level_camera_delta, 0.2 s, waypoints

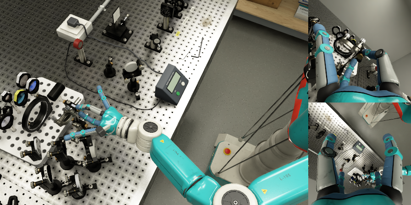R 270 459 647, 0 100 0, -43 0 -90, 126, tips 0 -73 123, 72 0 123, 0 72 123, -72 0 123. L -182 749 385, -93 5 37, -3 -100 6, 23, tips 0 18 123, 90 0 114, 0 -18 124, -94 0 111. Camera 963, 4 87 49, 100 -4 0

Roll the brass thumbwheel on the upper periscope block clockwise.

R500500500500500500500 L497499501501500500499i504500496m500500500r497500497
